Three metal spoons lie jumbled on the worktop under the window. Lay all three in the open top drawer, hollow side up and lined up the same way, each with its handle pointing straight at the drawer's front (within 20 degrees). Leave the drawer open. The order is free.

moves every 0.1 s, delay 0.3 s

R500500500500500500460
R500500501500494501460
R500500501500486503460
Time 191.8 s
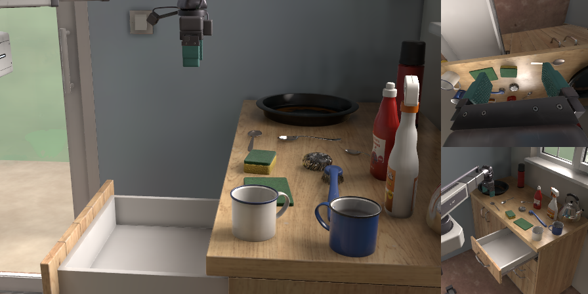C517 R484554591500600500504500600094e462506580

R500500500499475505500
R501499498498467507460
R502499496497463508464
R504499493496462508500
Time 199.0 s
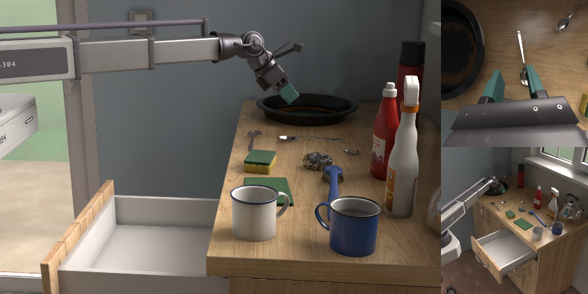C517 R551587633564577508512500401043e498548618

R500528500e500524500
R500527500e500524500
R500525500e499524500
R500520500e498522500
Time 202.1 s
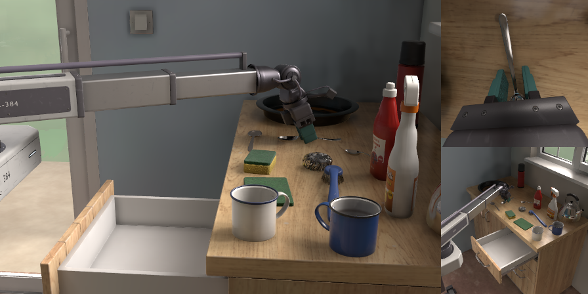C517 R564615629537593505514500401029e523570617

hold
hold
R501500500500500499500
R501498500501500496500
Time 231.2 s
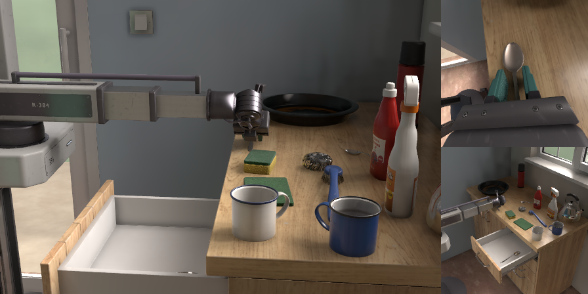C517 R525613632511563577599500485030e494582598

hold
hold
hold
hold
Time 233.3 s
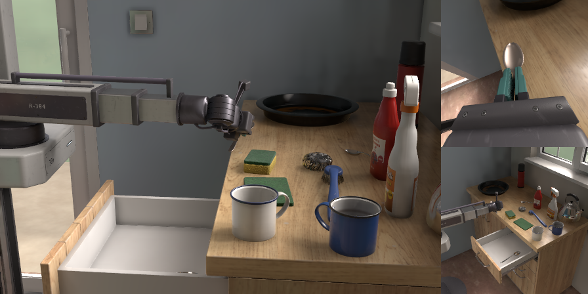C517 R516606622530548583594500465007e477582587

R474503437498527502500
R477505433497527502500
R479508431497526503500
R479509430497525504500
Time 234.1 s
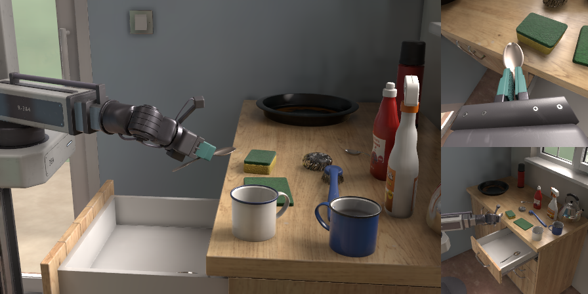C517 R494608572576552539546500411007e437583568

R471509433498523506500
R470508436499522506500
R472507444499519506500
R477505456499515505500
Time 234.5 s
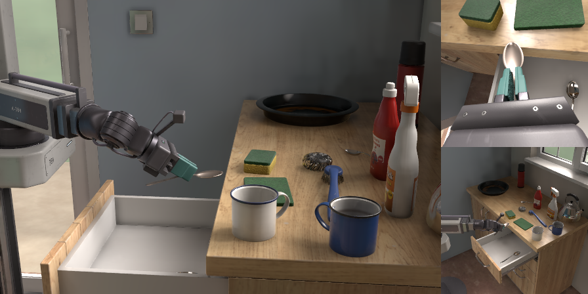C517 R483611545580559513516501401007e427582557

R487503475499509503500
R495502490
hold
hold
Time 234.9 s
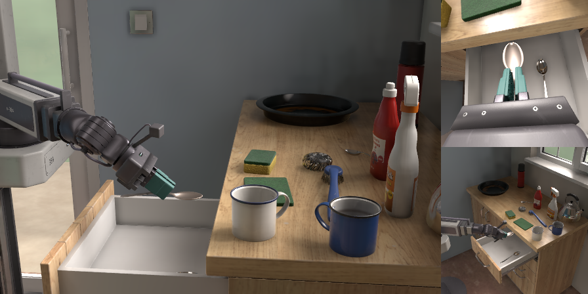C517 R474613526577563495494500400007e420582547

hold
R501502500
R500507500e500507500
R500514500e500514500
R500521500e500520499
R500528500e502524499
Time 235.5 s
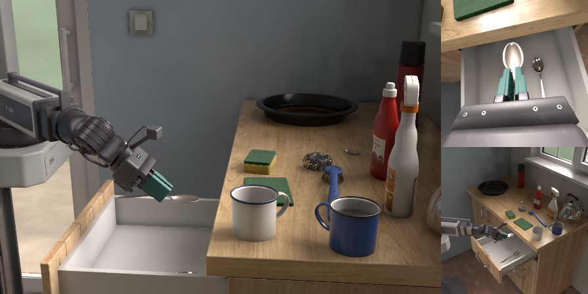C517 R472614524576564492490500400007e419582547

R500532500e503525499
R500530500e502524499
R500528500e501524499
R500527500e500524500
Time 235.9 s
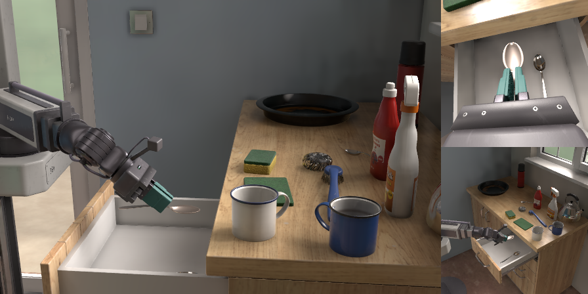C517 R472621524576565492490500400007e419590546

R500528500e500524499
R500528500e501524500
R500528500e500524500
R500526500e500524500
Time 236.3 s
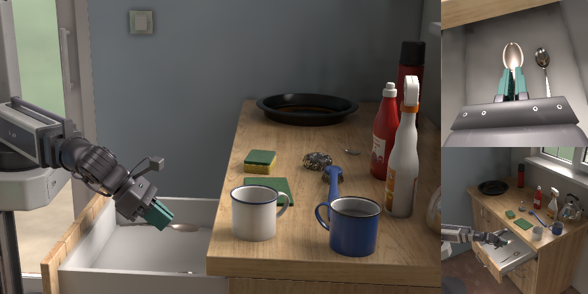C517 R472632524575566493490500400007e420600546

R500521500e498524500
R500513500e498516500
hold
R500500500
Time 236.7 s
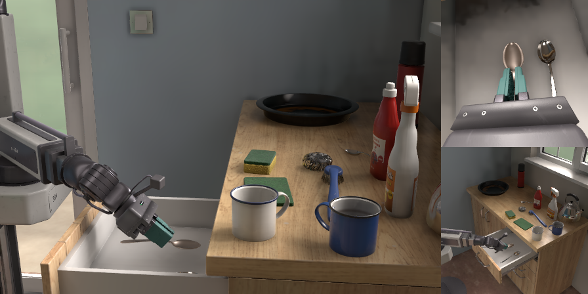C517 R473641524575566493490500400007e420610546

hold
hold
R500503500500500502500
R501507500500500505500
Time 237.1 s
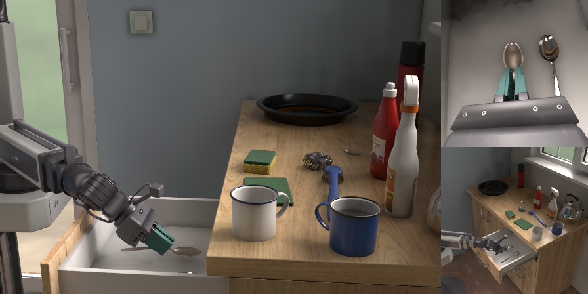C517 R473645524576564492490500400007e419614546

R501509500501500506500
R501509500501500506500
R500508500501500507500
R500507499500500507517
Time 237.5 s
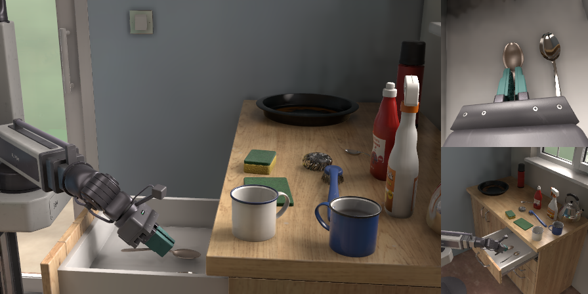C517 R473647524573568492490499400007e420614546

R500505500
hold
hold
hold
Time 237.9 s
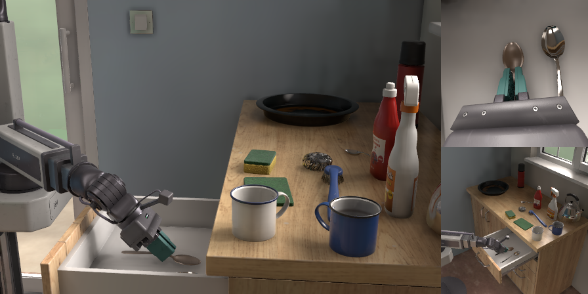C517 R473650524567574493491499400007e423614546

hold
hold
hold
R500499500
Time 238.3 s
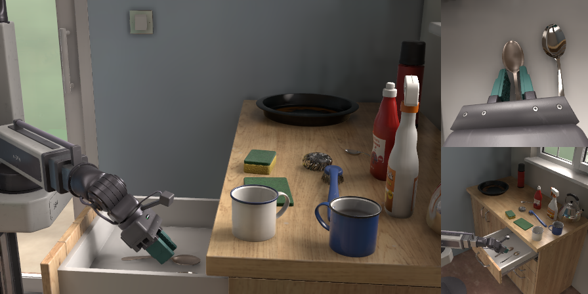C517 R473650524567574493491499400024e423614546

R500493500500500495500
R500487500499500489500
R498483500499500486500
R497483500499500487500
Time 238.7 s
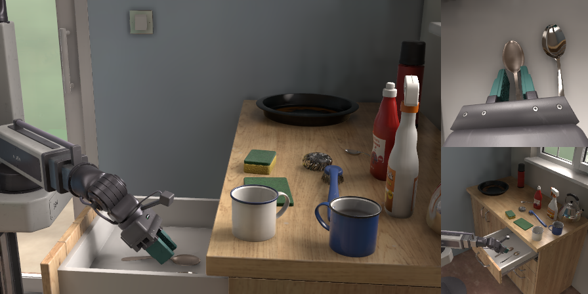C517 R473650524567574493491499400024e423614546

R498488500499500491500
hold
hold
hold
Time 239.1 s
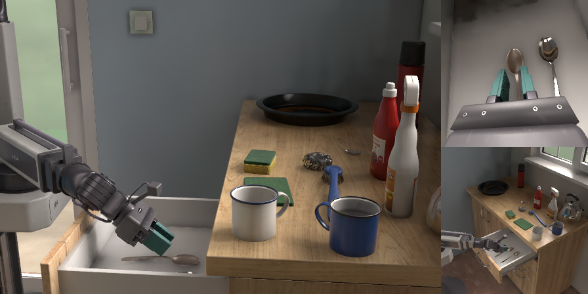C517 R472644524579561492490500400024e418614547

hold
R500497500
R500491500e500491500
R500484500e500484500
R500478500e499479500
R500472500e499476500
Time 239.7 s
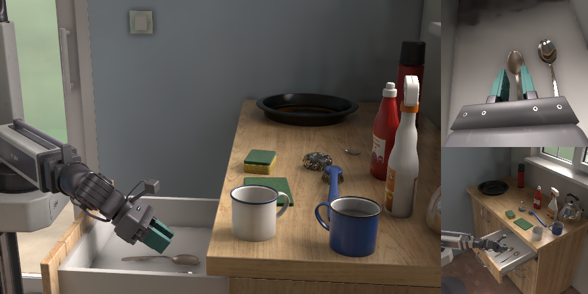C517 R472643524580560492490499400024e417613547

R500469500e498476500
R500470500e498476500
R500471500e499476500
R500473500e500476500
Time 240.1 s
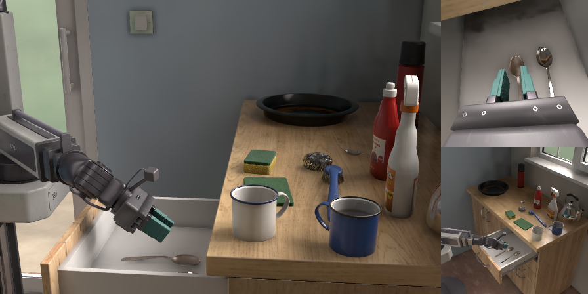C517 R472635524580559492491499400024e417606547

R500472500e500476500
R500471500e499476499
R500473499e500476499
R500472500e500476499
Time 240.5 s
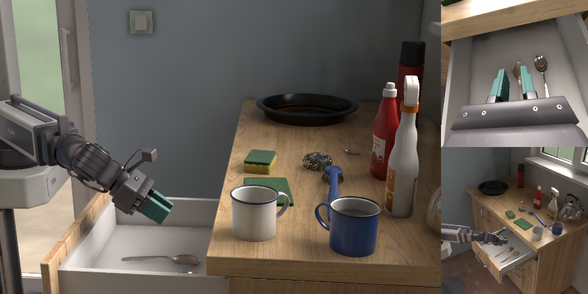C517 R472624524581558492490499400024e417596547

R500473500e500476500
R500473500e500476500
R500474500e500476499
R500477500e501476499
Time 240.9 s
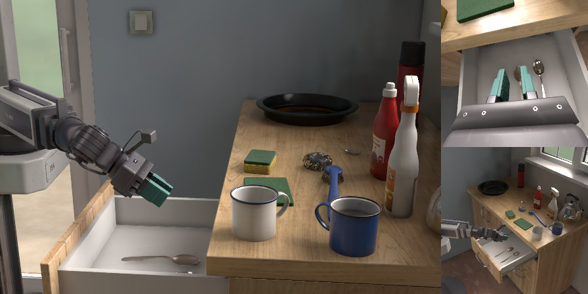C517 R472614524581558492490499400024e417586547

R500482500e502480499
R500490500
hold
hold
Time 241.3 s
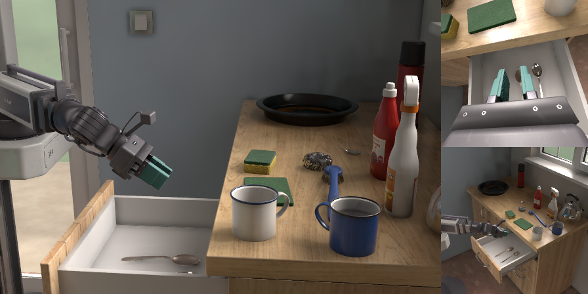C517 R472604524580559492490499400024e417576547

hold
hold
R505499512490492501519
R511500525479484502500
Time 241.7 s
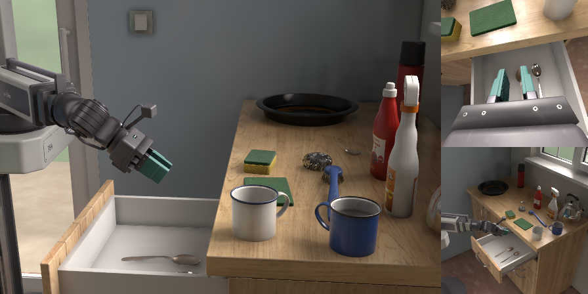C517 R472602524580560492490499400024e417573547

R517501540467475504500
R521501547460469505500
R525501549457466505500
R528501549457465505500
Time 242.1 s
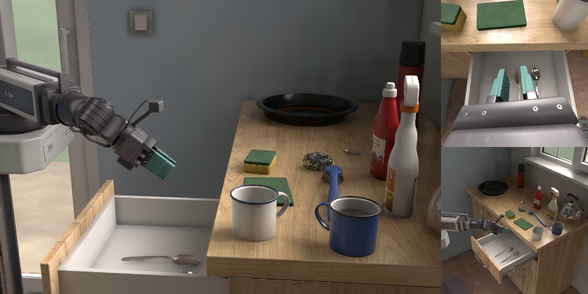C517 R475602530580560492505481402024e419573551

R530501549457464505500
R529501550457463504500
R527501552458463504500
R524501555458463503500
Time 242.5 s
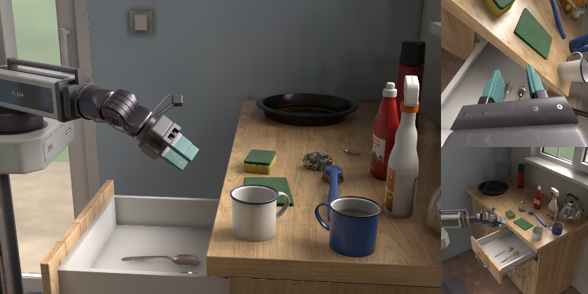C517 R485603550579561493546434441043e425573565

R521501555458464503500
R518501555458463503500
R517501553457463502500
R519501548457464502500
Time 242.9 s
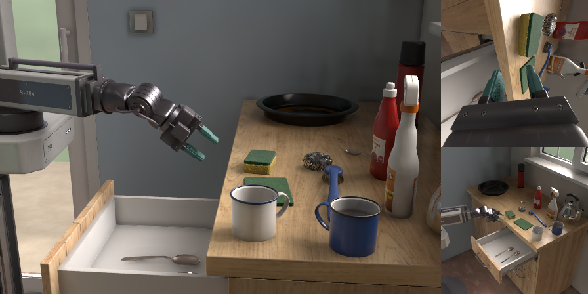C517 R496603571578562496562423515043e434573580

R524501542457465502500
R531501537456465503500
R536501530456466503500
R540501525455467504500
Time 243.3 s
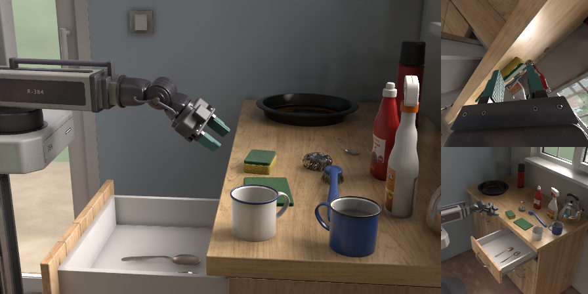C517 R503604591577563497539455580043e440573595

R543502519455468505500
R545501514455469506500
R549501508455470508500
R552501503454471509500
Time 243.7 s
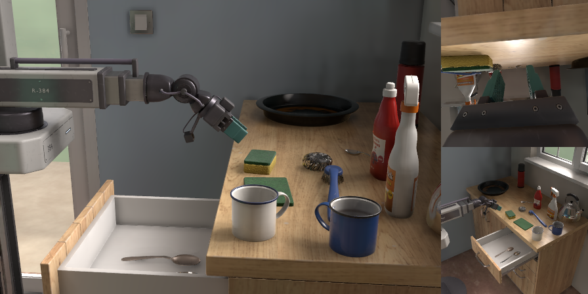C517 R518604602576564493495515599043e454573606

R555501497453471511500
R556502493454471513500
R557501491455471516500
R556501490456472518500
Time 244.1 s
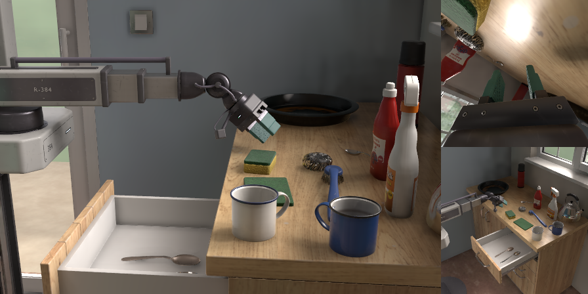C517 R538605605573566483455565561043e474573612

R555501490457472519500
R554501491458472521500
R554502491459471524500
R551501492462472525500
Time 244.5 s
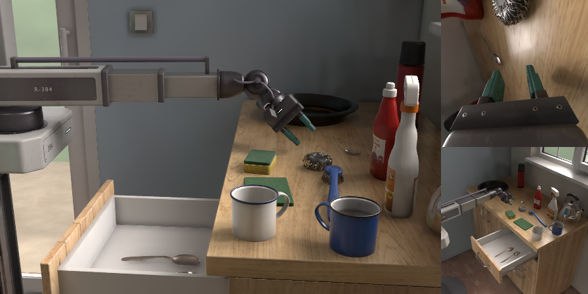C517 R561606601567567470428568491043e500573615

R545500494467475524500
R534500496475481519500
R520499498486488512500
hold
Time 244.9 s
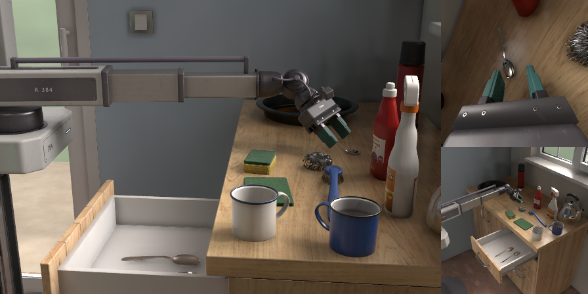C517 R582606598559568457427522435043e526573618

hold
R499500500
hold
hold
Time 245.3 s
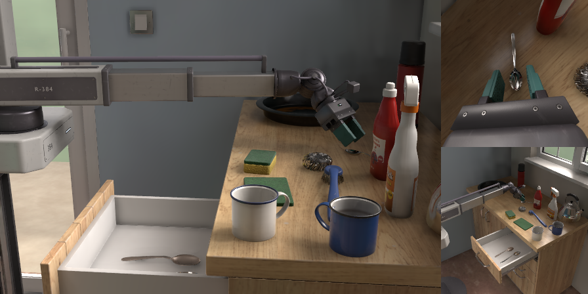C517 R589606597555569453436499423043e537573619

R508502492500502501486
R517504485502504502500
R520508482504505504500
R516510485506503507500
R510511490507502508500
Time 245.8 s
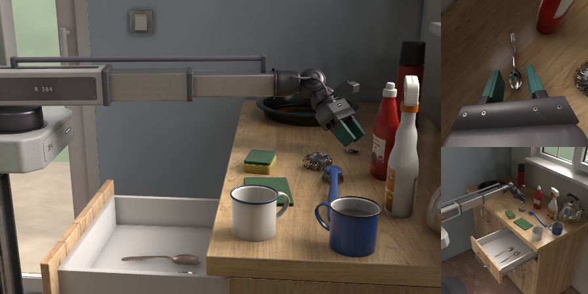C517 R590606596555569453435500424043e538573618

R506511494507500507500
R503509497506500506500
R502507498505500505500
R502507498505500505500
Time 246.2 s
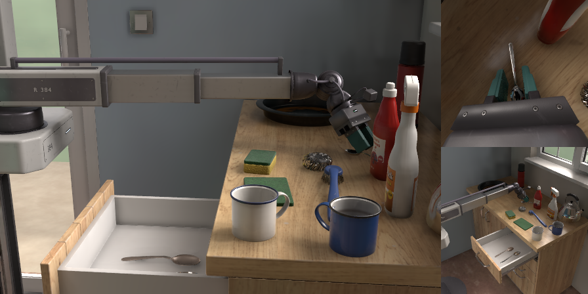C517 R596610590547576456432499427029e548573612

R502506498504500505500
R501504499503500503500
hold
hold
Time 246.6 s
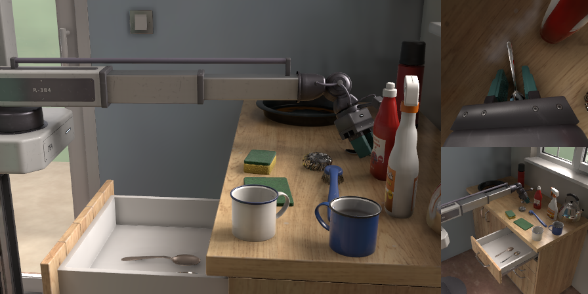C517 R597613589541583462432500427029e553573608

R500500500500500500471
hold
hold
hold
hold
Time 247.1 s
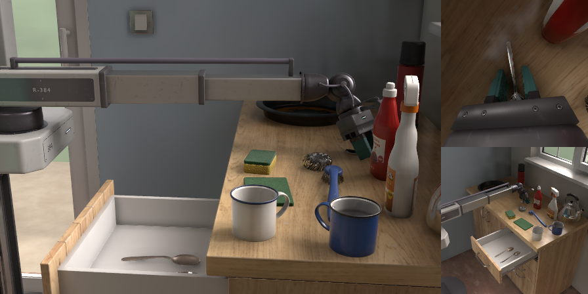C517 R598614589539585464432500427029e554573607

hold
hold
hold
R501500500499500500500
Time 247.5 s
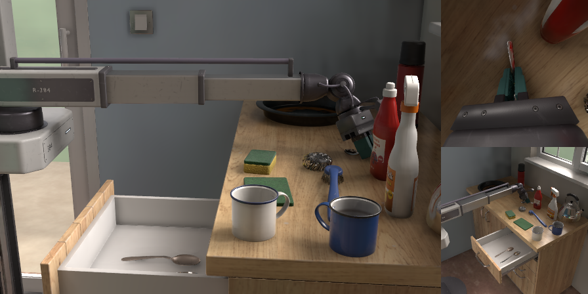C517 R597614589539585464432500427006e554573607

R501496501497500497500
R500491501494500493500
R499487501492500490500
R498486501491500491500
R499491501494500494500
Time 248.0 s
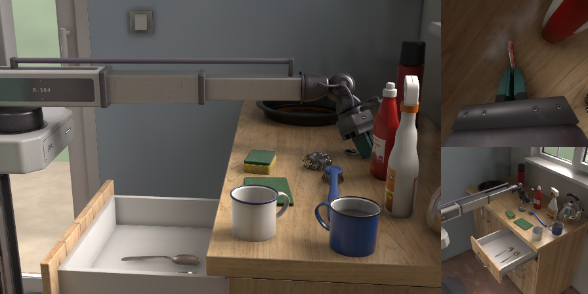C517 R598614589539584463432499427004e554573608

hold
hold
hold
hold
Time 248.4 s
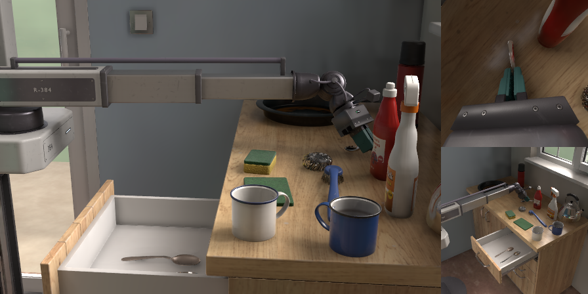C517 R597609589548575454432500427004e549573612

hold
R500498500
R500491500e500492500
R500485500e500485500
R500482500e500482500
R500487500e500487500
hold
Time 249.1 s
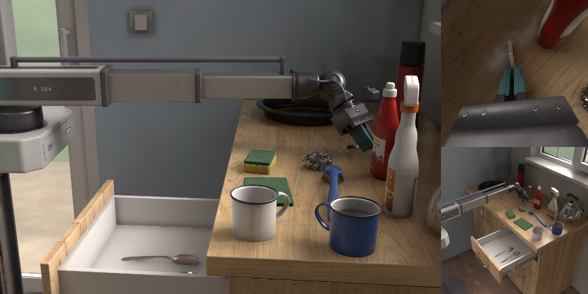C517 R597608589549574454432500427004e549572612

hold
hold
R485498497498502498500
R468495493497505497500
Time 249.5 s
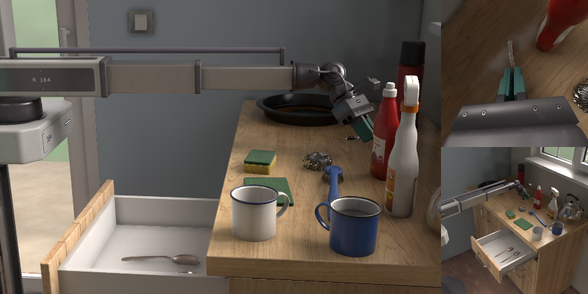C517 R597603589549574454432500427004e549566612

R450491490495507495500
R441489488494508495500
R436489487493509494500
R435489487493510494500
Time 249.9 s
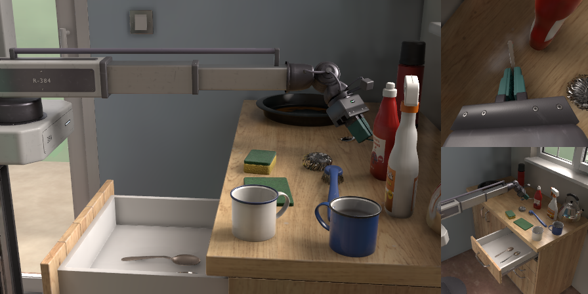C517 R592602588549572451430500429004e543567612

R435489487493510495500
R434488487493509495500
R434489485494511496500
R434491483495513497500
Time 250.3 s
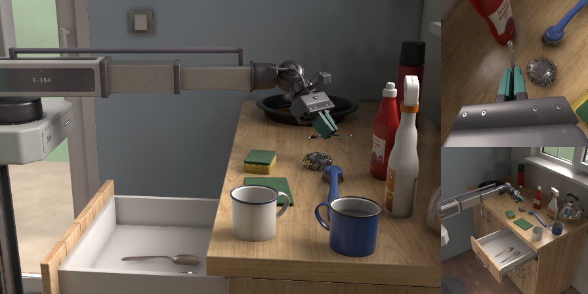C517 R567598583548564440422500438004e519567612

R435495479496515499500
R435498476498517500500
R436502473501520501500
R435504472503523501500
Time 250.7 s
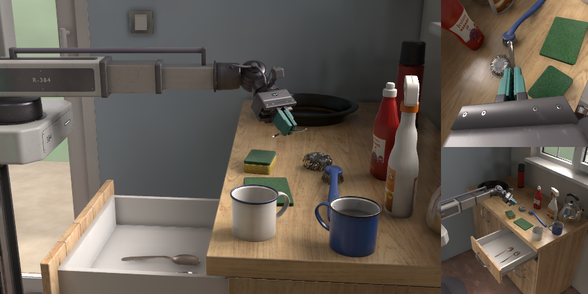C517 R540594577542555428413500450004e495567612

R435507472505526501500
R436509473506527501500
R439511476508529501500
R442512479509530501500
